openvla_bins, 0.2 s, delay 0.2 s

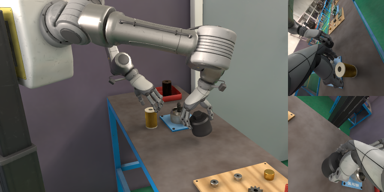R 226 103 1193, 33 82 47, -94 34 7, 75, tips 11 6 134, 25 96 135, 7 99 135, -11 95 131. L 24 45 1345, 29 79 54, -69 -21 69, 82, tips 11 -2 134, 25 -99 136, 7 -100 136, -12 -100 132. Base. Camera 624, -6 -93 -35

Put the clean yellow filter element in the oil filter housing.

128 128 128 128 128 128 147 128 128 128 128 128 128 128 128 128 128 128 128 128 135 131 128 128 128 128 129 124 128 128 133 128 128 133 128 128 133 128 128 128 128
